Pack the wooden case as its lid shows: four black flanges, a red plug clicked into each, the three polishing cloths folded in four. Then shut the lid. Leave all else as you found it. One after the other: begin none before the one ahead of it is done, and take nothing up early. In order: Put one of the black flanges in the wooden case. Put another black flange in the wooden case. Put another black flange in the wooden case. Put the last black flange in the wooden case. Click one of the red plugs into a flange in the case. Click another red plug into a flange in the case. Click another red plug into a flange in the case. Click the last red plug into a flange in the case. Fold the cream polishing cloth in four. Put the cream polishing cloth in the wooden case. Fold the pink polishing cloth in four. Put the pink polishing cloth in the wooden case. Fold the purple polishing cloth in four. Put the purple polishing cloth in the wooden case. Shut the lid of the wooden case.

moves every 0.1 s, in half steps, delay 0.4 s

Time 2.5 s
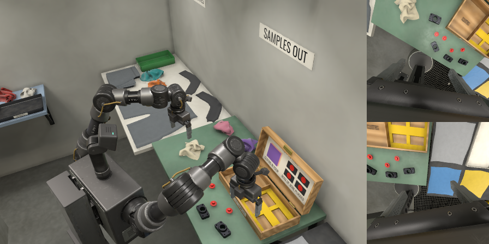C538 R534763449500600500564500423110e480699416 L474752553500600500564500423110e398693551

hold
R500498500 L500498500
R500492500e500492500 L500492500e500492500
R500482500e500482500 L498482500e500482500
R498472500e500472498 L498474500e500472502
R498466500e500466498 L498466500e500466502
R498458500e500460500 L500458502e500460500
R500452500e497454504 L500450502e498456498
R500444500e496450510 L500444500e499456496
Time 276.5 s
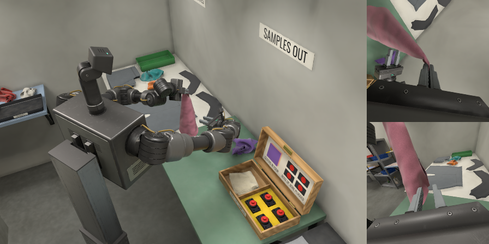C538 R500792628428517567568499573025e519745526 L484744628552556565518419556002e397741627

hold
hold
hold
hold
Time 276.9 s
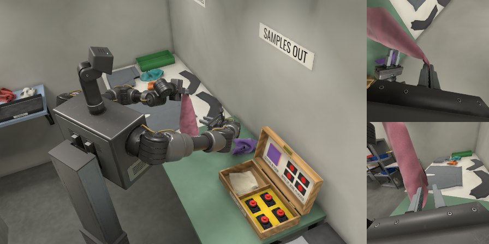C538 R500792628428517567568499573025e519745526 L483744628552556565518419556002e397740627

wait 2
R499502496500502500500
R500504490500504500503 L502500500498498498500
R499506482498510500500 L504502501497496495500
R498508473498516500506 L506502501495494493500
R496510463496522499500 L508504503493492493500
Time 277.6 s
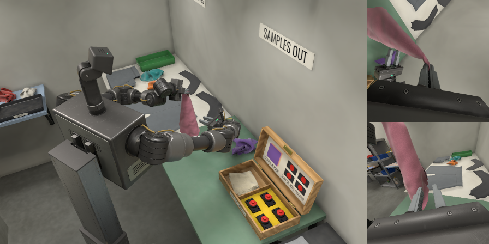C538 R500792628428517568569499573025e520745525 L483744628552556565518419556002e397740627

R495514455496526499504e540510415 L507504505489490490500
R494514448496530499500e535512411 L509506508488488486500
R493518442494532499504e526518407 L509506508488486484500
R493516442494534499500e517522410 L511506508488486486500
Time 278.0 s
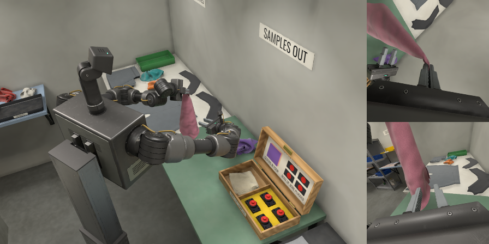C538 R499794623436519574576500565031e526747514 L485744629551556565512421560002e398741626

R493518442494534499504 L511506508488486486500
R493518446494534499500 L511508506488488486500
R489518454494534499505 L511506508488486484500
R486518461496534499500 L511506508487486484500
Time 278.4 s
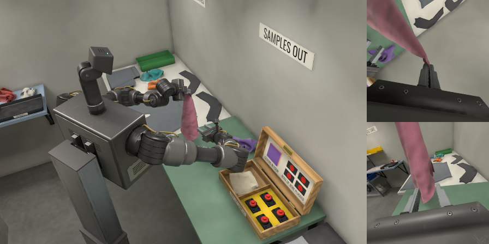C538 R498798611455523586589501546039e532750495 L487746631551557565498426567002e399742625

R483518469496534499505 L511506510488486484500
R481518479494534499500 L511506508488488486500
R476518486494534499505 L511506510488486486500
R474516496494534499500e458548507 L511506508488486484500
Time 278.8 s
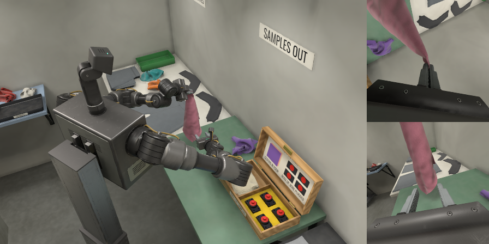C538 R496801601477527594597502523048e531756482 L489747632551557564484433572002e401744622

R474516500494534499505e451552516 L513506508488486484500
R471516501494534499500e440558522 L511506508488486484500
R472516499494534499504e429562525 L511506510488486486500
R472516499494534499500e422558528 L511506508488488486500
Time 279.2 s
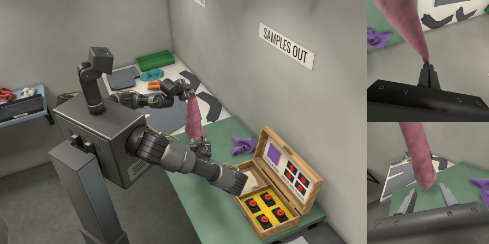C538 R492805598500531595600502499058e524765480 L492748634551557565470441575002e403746620

R476514500496530499500 L509506506490490488500
R480512501496524497500 L507504505494490489500
R486508500496520497503 L507502505493492491500
R490506500498514500500 L506502503
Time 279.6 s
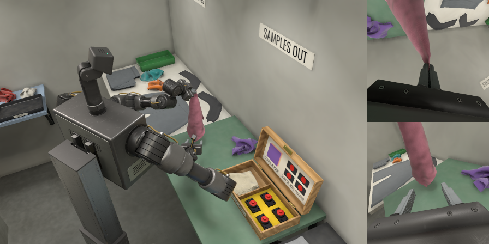C538 R487808598522535591597501476067e511776485 L494750636551558564458452577002e405748616

R494504501500510500500 L504502501496498497500
R498502500 L502500500498498498500
hold
hold
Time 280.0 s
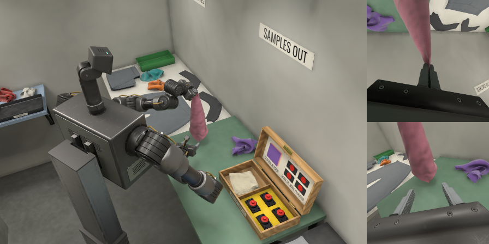C538 R483810598535537586593500462070e499783489 L496751637551558564451458577002e407750613

hold
hold
hold
hold
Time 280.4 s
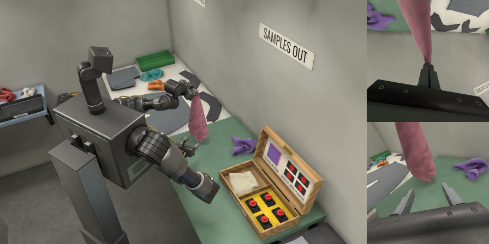C538 R483811598537537585592500460070e497784490 L496751637551558564450459576002e407750613

hold
hold
hold
hold
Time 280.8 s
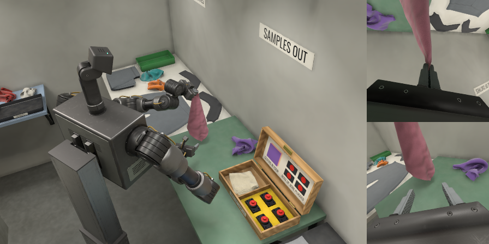C538 R483811598537537585592500460070e497784490 L496751637551558564450459576002e407750613

hold
hold
hold
hold
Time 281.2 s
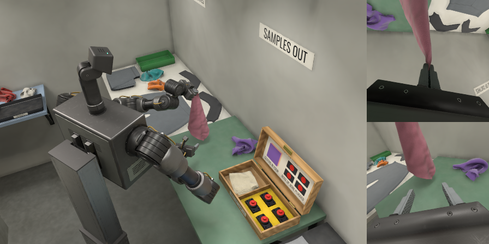C538 R483811598537537585592500460070e497784490 L496751637551558564450459576002e407750613

hold
hold
hold
hold
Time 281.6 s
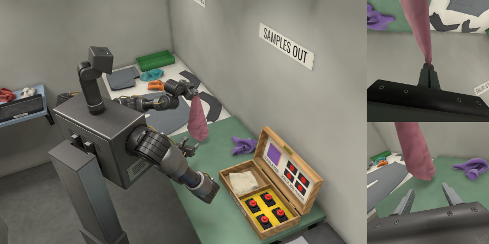C538 R483811598537537585592500460070e497784490 L496751637551558564450459576002e407750613

hold
hold
hold
hold
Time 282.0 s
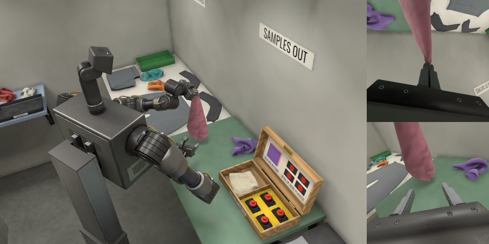C538 R483811598537537585592500460070e497784490 L496751637551558564450459576002e407750613

hold
hold
hold
hold
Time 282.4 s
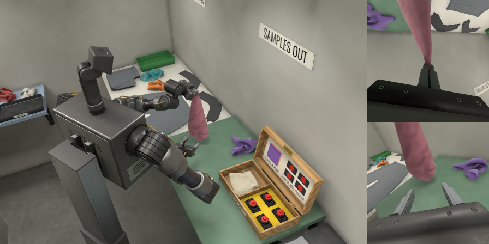C538 R483811598537537585592500460070e497784490 L496751637551558564450459576002e407750613

L500500500502502502500
L500500500505504505500
L500498500509508510500
L498498500514514514500
L498500500517518519500
L498500500518520523500
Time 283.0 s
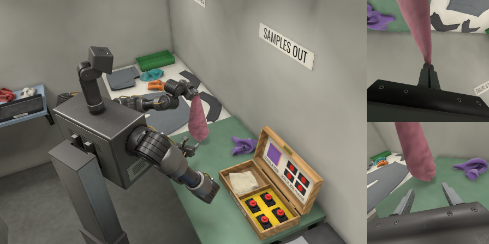C538 R483811598537537585592500460070e497784490 L496751637551558564451458577002e407750613

L500500500520522526500
L500498500520522526500
L500500500520522524500
L500498500520522524500
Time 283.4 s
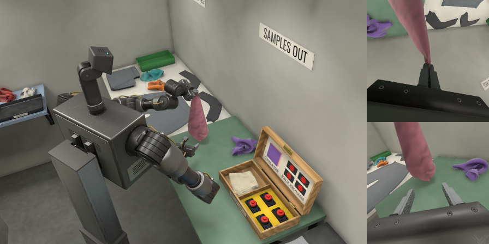C538 R483811598537537585592500460070e497784490 L496751637551557565464445576002e406750614

L500500498520524524500
L500500500520522524500
L500500500520522524500
L500500500520522526500
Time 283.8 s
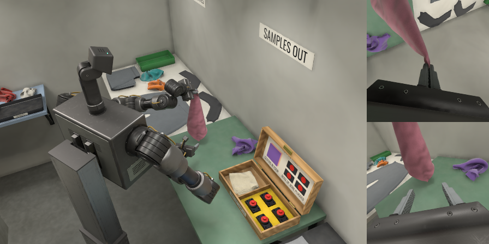C538 R483811598537537585592500460070e497784490 L496751637551556565487430571002e404751615

L498500500520522526500
L498500500520522524500
L500500500520522524500
L500500500520522526500
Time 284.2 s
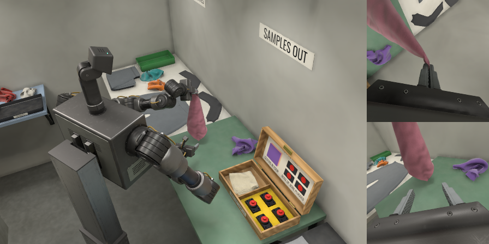C538 R483811598537537585592500460070e497784490 L496750637551556565511420560002e403752615

L500498500520522526500
L500500498520522526500
L500500498520522526500
L500500500518520525500
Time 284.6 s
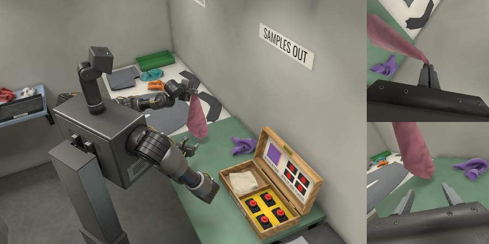C538 R483811598537537585592500460070e497784490 L496751637552555565534417544002e402753616

L498500500518520525500
L500500500520522524500
L500498500519520521500
L500498500515516519500
